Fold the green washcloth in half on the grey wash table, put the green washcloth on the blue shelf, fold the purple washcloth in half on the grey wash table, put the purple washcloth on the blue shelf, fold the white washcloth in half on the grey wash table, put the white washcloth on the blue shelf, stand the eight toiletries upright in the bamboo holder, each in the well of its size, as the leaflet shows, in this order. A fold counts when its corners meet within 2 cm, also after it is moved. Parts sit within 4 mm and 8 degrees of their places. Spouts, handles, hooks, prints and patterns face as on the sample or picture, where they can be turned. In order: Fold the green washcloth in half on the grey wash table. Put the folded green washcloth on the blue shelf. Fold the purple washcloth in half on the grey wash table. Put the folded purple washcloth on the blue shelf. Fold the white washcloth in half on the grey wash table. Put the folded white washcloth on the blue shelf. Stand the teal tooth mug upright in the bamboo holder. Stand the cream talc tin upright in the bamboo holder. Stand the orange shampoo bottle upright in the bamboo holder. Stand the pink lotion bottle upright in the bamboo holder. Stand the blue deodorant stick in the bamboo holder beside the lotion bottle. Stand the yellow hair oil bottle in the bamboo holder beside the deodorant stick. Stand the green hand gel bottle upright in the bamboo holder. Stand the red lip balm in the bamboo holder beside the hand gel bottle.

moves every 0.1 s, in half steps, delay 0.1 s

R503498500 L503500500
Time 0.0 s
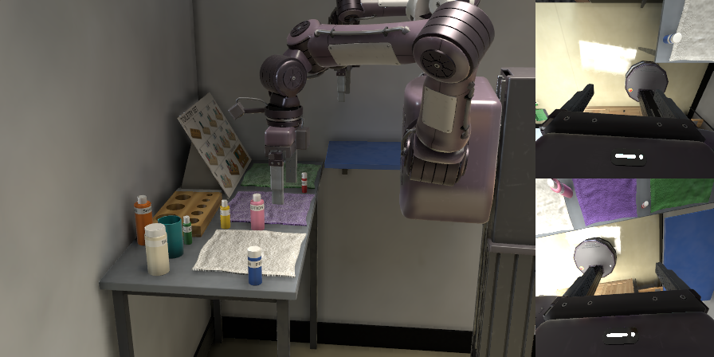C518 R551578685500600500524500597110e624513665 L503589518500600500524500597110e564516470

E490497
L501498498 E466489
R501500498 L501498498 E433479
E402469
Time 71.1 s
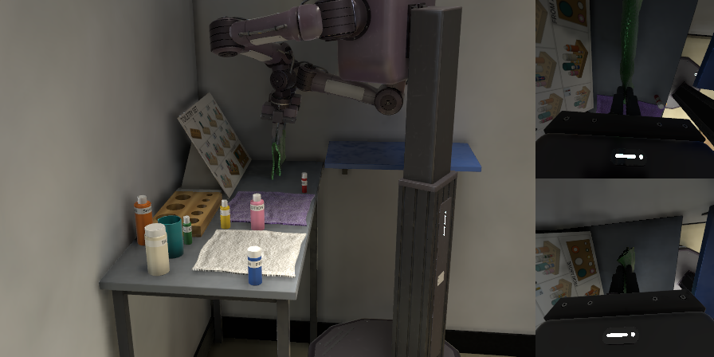C518 R509624783487598513598515485004e598593749 L503624736487598512598515486004e470532672

R539454496507500507500e536504498 L539452496507500507500e510438536
R541452497506502509500 L539452496507500507500e515428542
R538454497504502508500 L538454497507502507500e521432541
R533460498505500506500 L534460497507502507500e522440535
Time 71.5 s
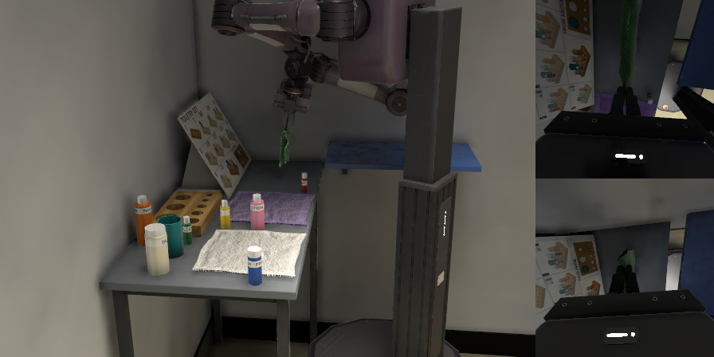C518 R517614782481597517596522485004e608594749 L511614735481597517597521486004e473519680

R528466498504500505500 L528466495505502506500e525448531
R521476498504502505500 L519476496e518466520
R512484496 L512484496501500503500
R505492496 L507490497
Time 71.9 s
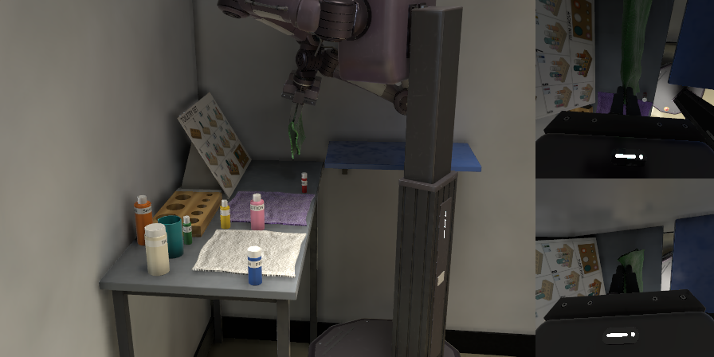C518 R523607782477595520595526486004e614593749 L517608735478595520596525486004e477507686

L503496499502500501500
hold
hold
hold
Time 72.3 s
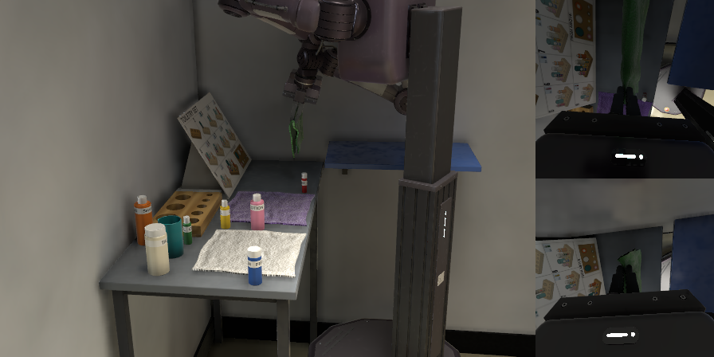C518 R523607782477595520595526485004e614593750 L517607735477595521595526486004e478507687

hold
hold
R499498497
hold
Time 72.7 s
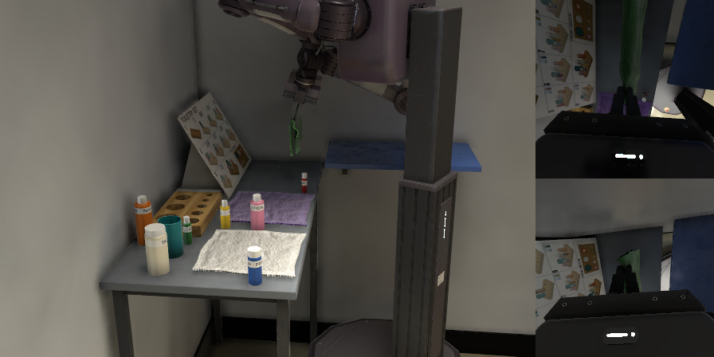C518 R523607782477595520595526485004e614593750 L517607735477595521595526486004e478507687

hold
hold
hold
hold
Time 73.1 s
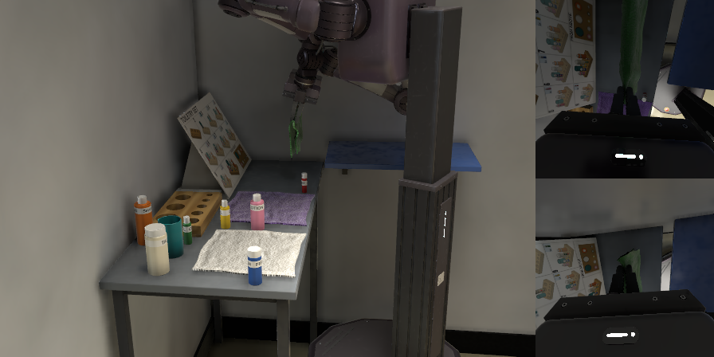C518 R523607782477595520595526485004e614593750 L517607735477595521596526486004e478507687

hold
hold
hold
hold
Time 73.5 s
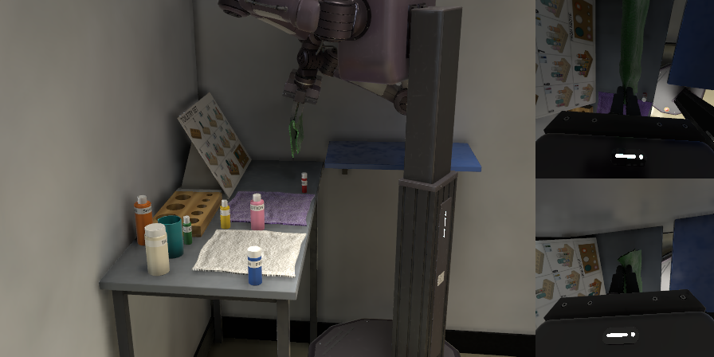C518 R523607782477595520595526485004e614593750 L517607735477595521596526486004e478507687

hold
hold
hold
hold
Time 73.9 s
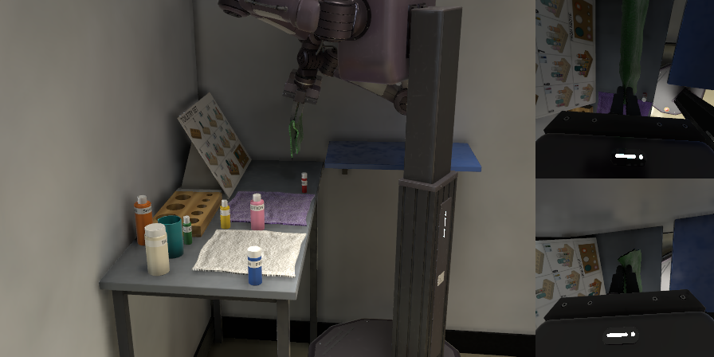C518 R523607782477595520595526485004e614593750 L517607735477595521596526486004e478507687

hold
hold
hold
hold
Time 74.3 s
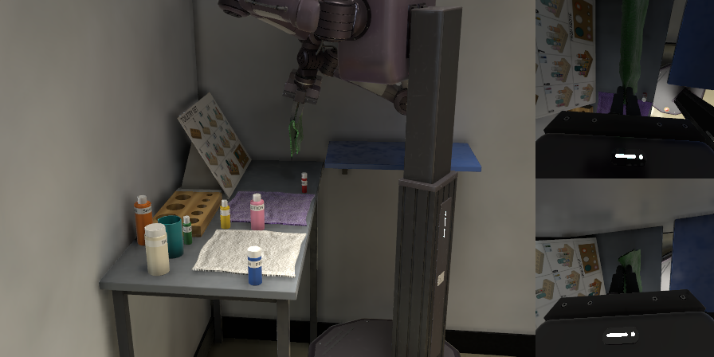C518 R523607782477595520595526485004e614593750 L517607735477595521595526486004e478507687

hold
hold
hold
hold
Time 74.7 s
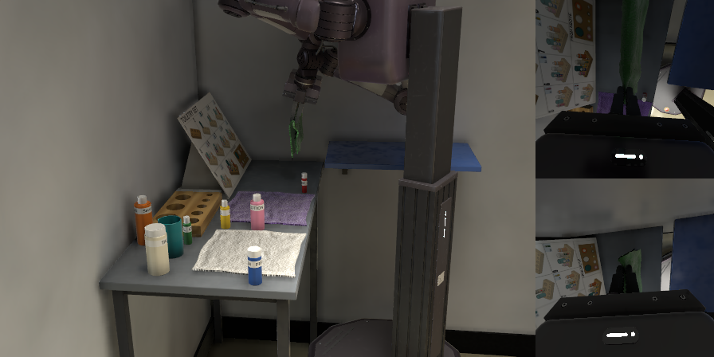C518 R523607782477595520595526485004e614593750 L517607735477595521595526486004e478507687

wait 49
B495497499
B485493496
B472487493
B461482490
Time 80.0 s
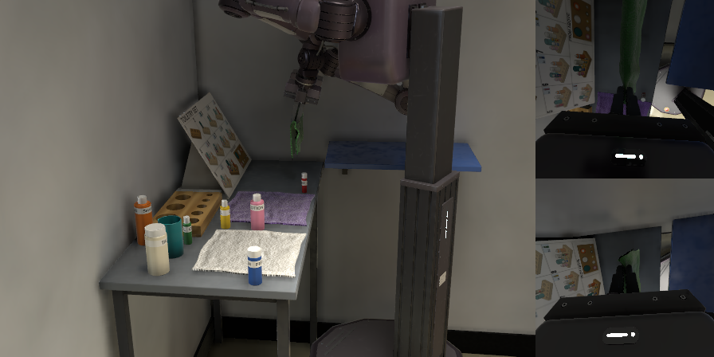C518 R527607782478595521596525485004e622593748 L521607734478595521596525485004e485507687

B452478488
B446476487
B445475487
B446475487
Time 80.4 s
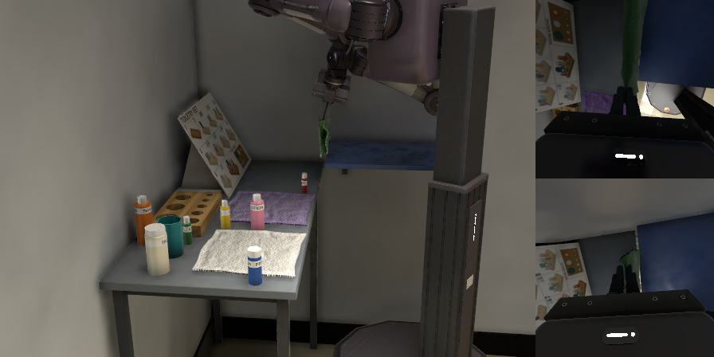C518 R552606778478595521595526482004e642593743 L544607731478595522595526482004e503507686

B450477488
B457481489
B466485491
B478490494
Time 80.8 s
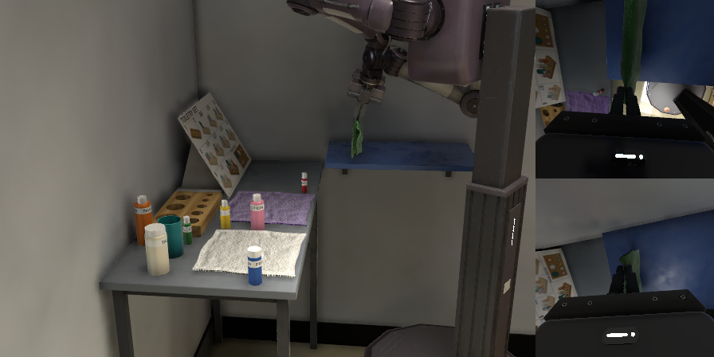C518 R579607774479595522594526478004e667593735 L570607728478595523594526479004e526507683

B490495498
hold
hold
hold
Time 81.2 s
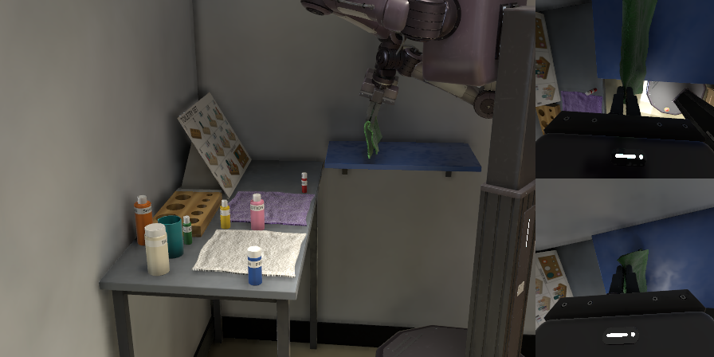C518 R586607772479595522594526477004e674593733 L577607726479595523594526478004e533507682

hold
hold
hold
hold
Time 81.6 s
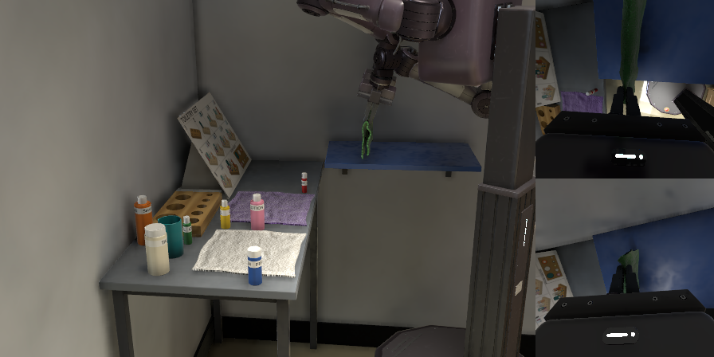C518 R586607773479595522594526477004e674593733 L576607726479595523594526478004e533507682

L497500498
hold
hold
L504498498
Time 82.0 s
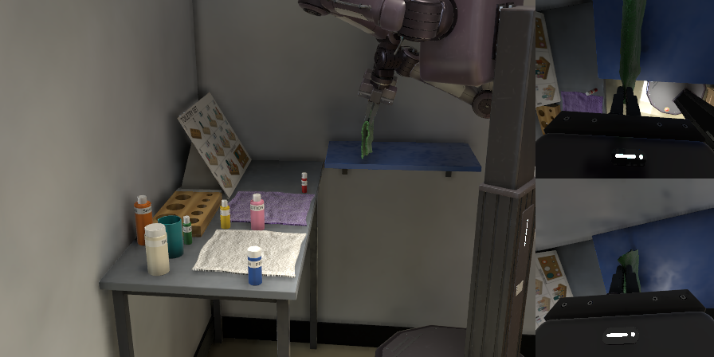C518 R586607773479595522594526477004e674593733 L576607726479595523594526478004e533507682

hold
hold
hold
hold
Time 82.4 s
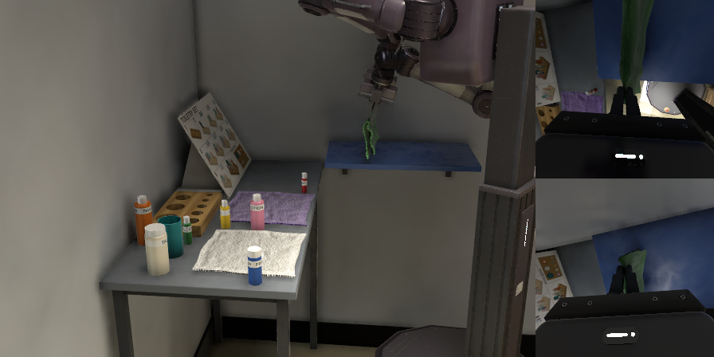C518 R586607773479595522594526477004e674593733 L576607726479595523594526478004e533507682

hold
hold
hold
hold
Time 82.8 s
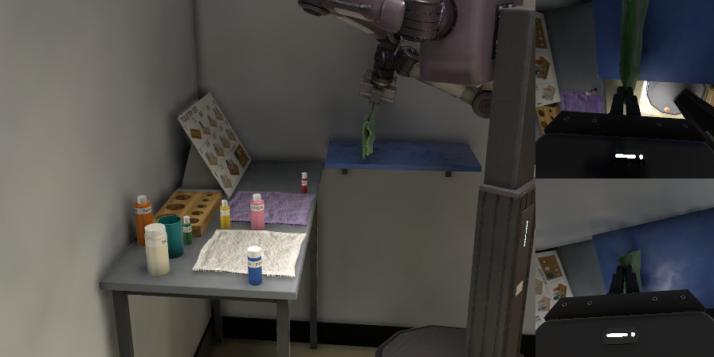C518 R586607773479595522594526477004e674593733 L576607726479595523594526478004e533507682

hold
hold
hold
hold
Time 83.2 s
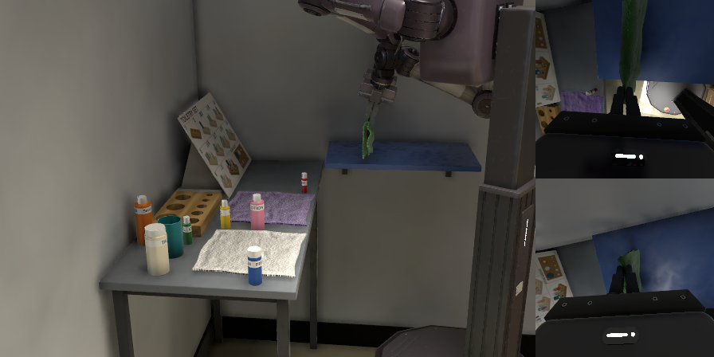C518 R586607773479595522594526477004e674593733 L576607726479595523594526478004e533507682

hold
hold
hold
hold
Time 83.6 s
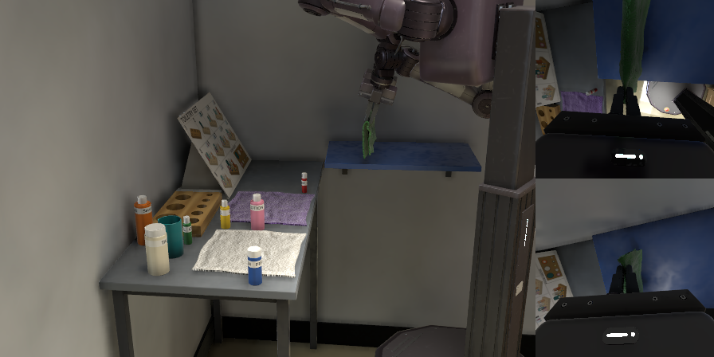C518 R586607773479595522594526477004e674593733 L576607726479595523594526478004e533507682

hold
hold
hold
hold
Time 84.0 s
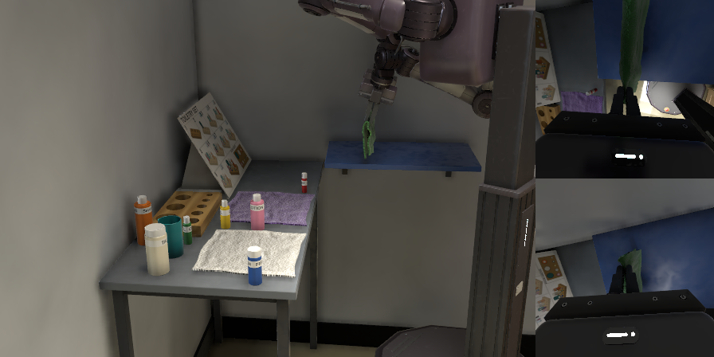C518 R586607773479595522594526477004e674593733 L576607726479595523594526478004e533507682

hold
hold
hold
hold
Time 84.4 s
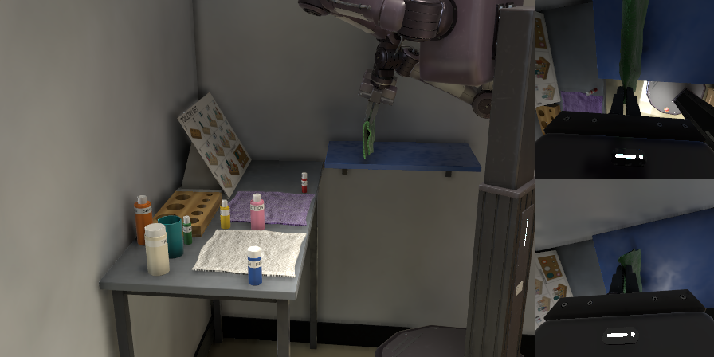C518 R586607773479595522594526477004e674593733 L576607726479595523594526478004e533507682

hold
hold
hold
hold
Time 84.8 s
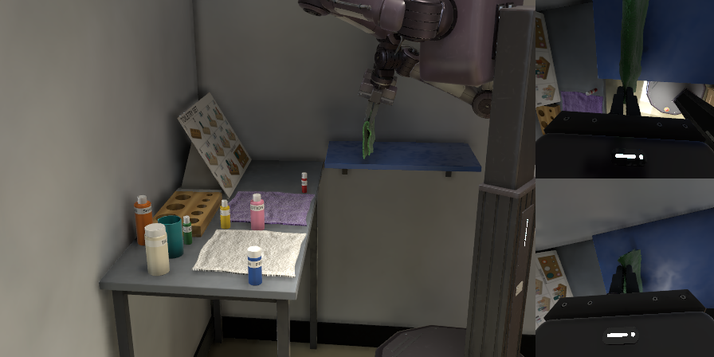C518 R586607773479595522594526477004e674593733 L576607726479595523594526478004e533507682

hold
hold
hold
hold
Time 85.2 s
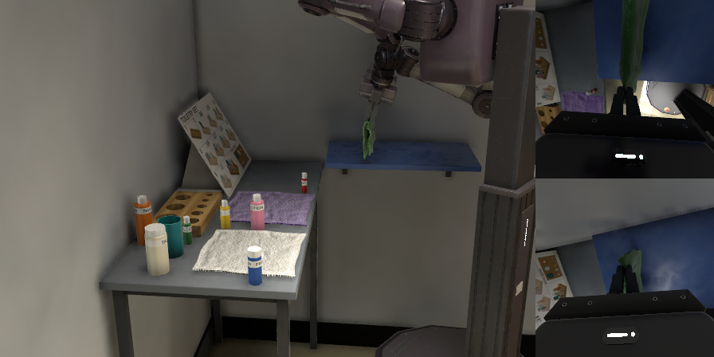C518 R586607773479595522594526477004e674593733 L576607726479595523594526478004e533507682

R503500499 L503500499
R505500503501498498500 L508500502500498500500
R509502508501496498500 L512502507501496498500
R512504511503496499500 L516504512502496497500
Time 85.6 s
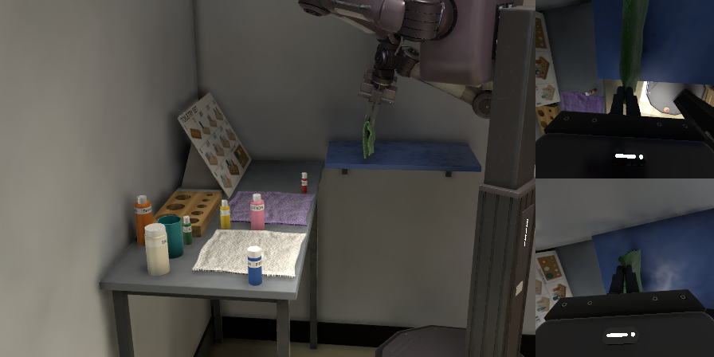C518 R587607773480595522594525479004e674593732 L577607727479595523594526479004e534508684

R514506512504496498500 L520506514504496498500
R514506515502494497500 L523506513504494498500
R514508515502494497500 L521508512502494497500
R514510512502496497500 L519510511500496496500
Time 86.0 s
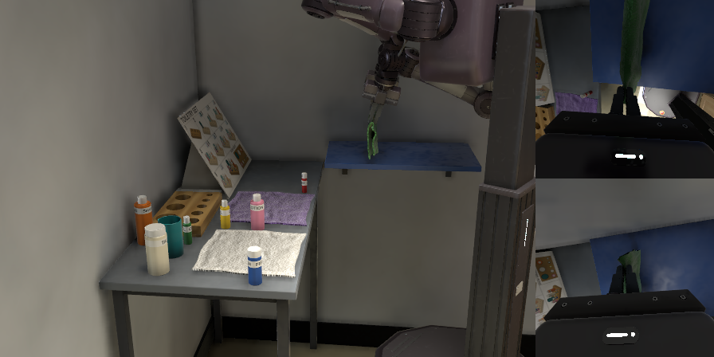C518 R589609777480595523596524483004e675594731 L582609730480595524596524483004e536510687

R511510509502496497500 L516510509502496497500
R508508507502496497500 L510508506502496497500
R501510503502498497500 L502510501500498496500
R496512500500500496500 L495512497500500496500
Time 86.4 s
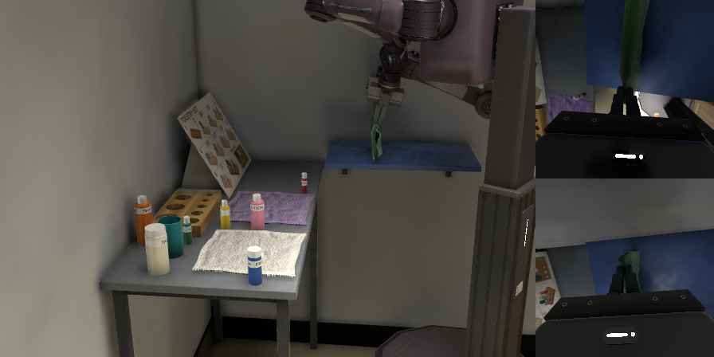C518 R591611779483596523597521486004e676593731 L584611733483596524597521486004e537512688

R487514499500500496500 L488514498500500496500
R481514501500500496500 L482516499500500496500
R479516500500500496500 L478518502500500496500
R478518499500500496500 L477518501498500495500
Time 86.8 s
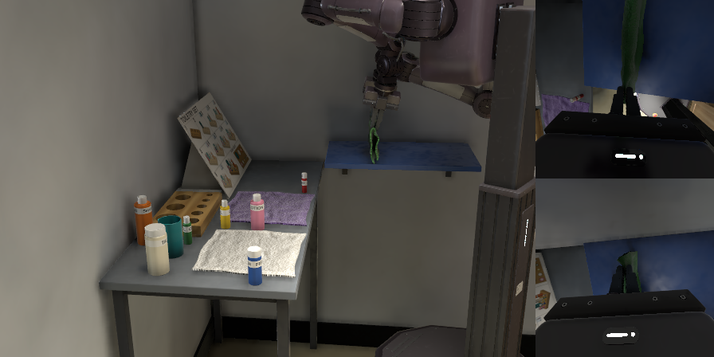C518 R589614780486596523597518485004e674593733 L582614733485596523597518486004e535514686

R477520501500500496500 L477518501498500495500
R474520501498498495500 L477520501500500496500e484508479
R474522501498498495500 L474524501501500494500e484504479
R472522500498500495500 L471524502499500493500e482510478
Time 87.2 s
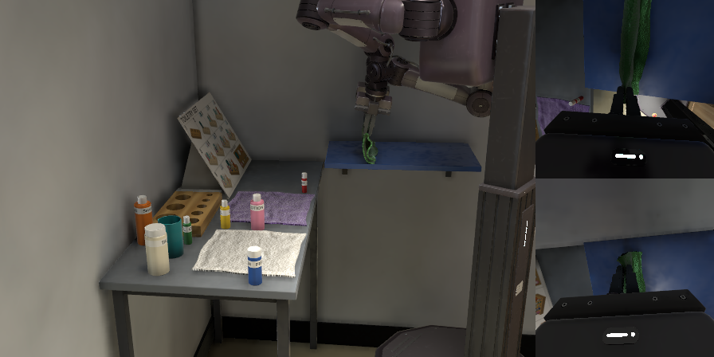C518 R583619781489597523598514486004e669593736 L577619734489597523598515486004e531516681

R469524501500500496500 L471524502499500493500
R469526501500500496500 L469526501499500493500
R471524502498500495500 L471524502
R473522503498500495500 L471524502500500496500
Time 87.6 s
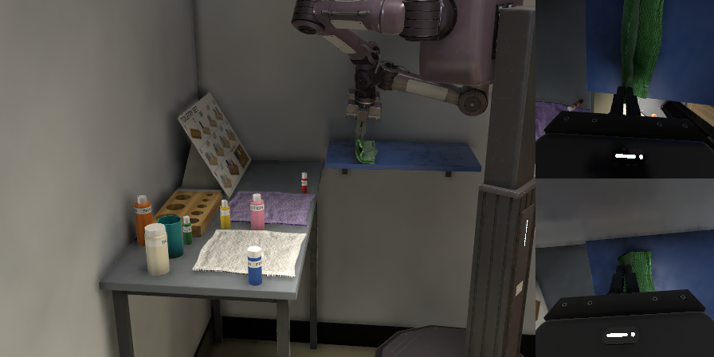C518 R577625781493597522598510486004e663592739 L570625735494597522598510485004e527519676

R474522501500500496500 L474522501498500495500
R474520501500500496500 L476520502498500495500
R476520502500500496500 L476520502500500496500
R476520502500500496500 L474522501500500496500
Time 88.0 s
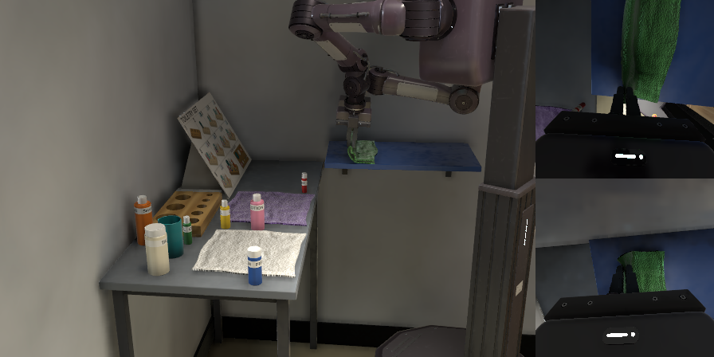C518 R570630782497598522599506485004e657591741 L564630736497598521599506485004e525521673

R474520501499500497500 L473522503500500496500
R473520503499500497500 L473520503500500496500
R476520502500500496500 L474518501500500496500e501508498
R477516501499500497500 L477518501
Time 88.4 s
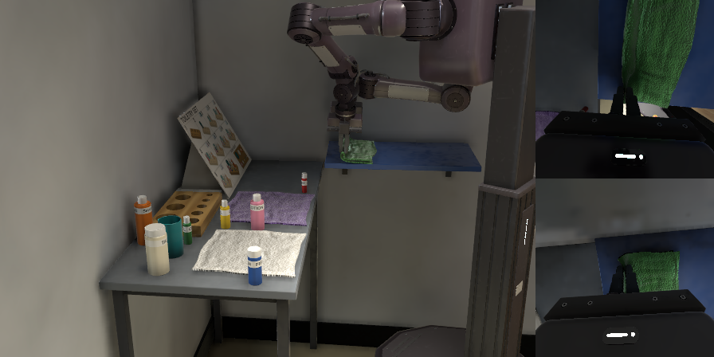C518 R564635783500598521599503485004e650589742 L557635736500598521599503485004e524524670

R481514501499500497500 L480514503499500497500
R486512501 L486512501
R490508501 L491508500
R496504500 L494504499501500498500
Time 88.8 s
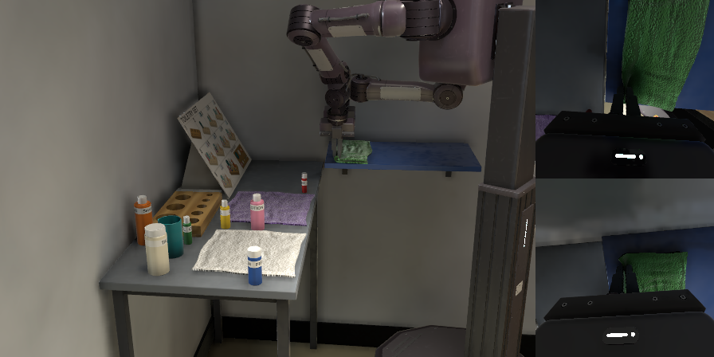C518 R560639784502598521599501485004e644587742 L553639737502598520599501485004e524525669

R498500499
R500500500
hold
hold
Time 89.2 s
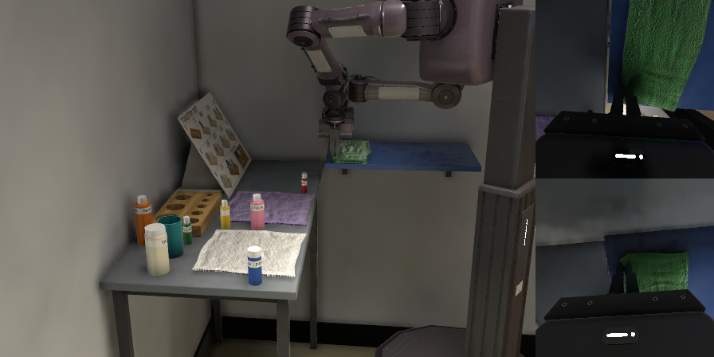C518 R559639784502598521599501485004e643587743 L552639737503598521599500485004e524526669

R503500499499500497524 L501500498499500502523
hold
hold
R501500498
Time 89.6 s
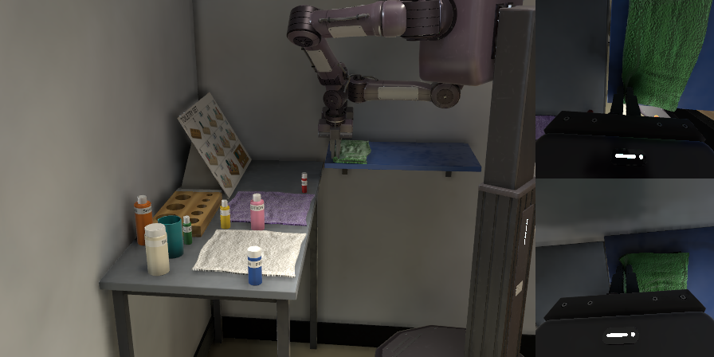C518 R559639784503598521599500485005e643586743 L552639737503598521599500485005e524526669

L503500499
hold
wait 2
R503498499
hold
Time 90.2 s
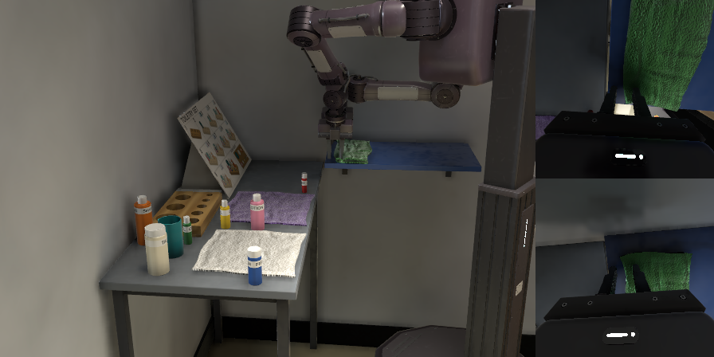C518 R559639784504598521599500485028e642586743 L552639737503598520599500485027e524526669

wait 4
R504498500
hold
hold
hold
R502490497501500503500 L502490497500500500503
R503478495500500504506 L503480495501500503506
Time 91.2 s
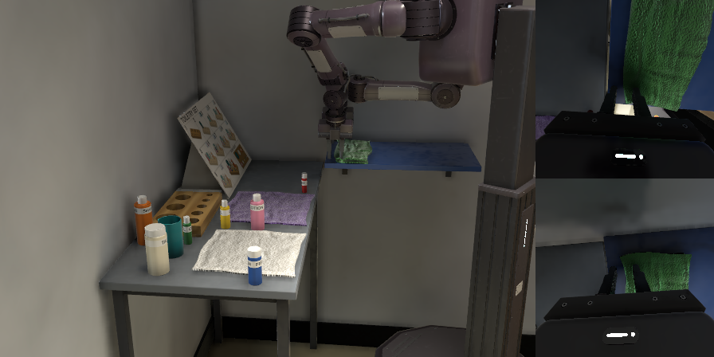C518 R559639784504598521599500485028e643587743 L552639737503598520599500485027e524526669

R506466494502500505500 L504466493502500505500
R507456492502500505510 L507456492502500505511
R506452490502500505500 L507452492502498505500e496470495
R506454490502500505512 L505454491502500505504e498468499
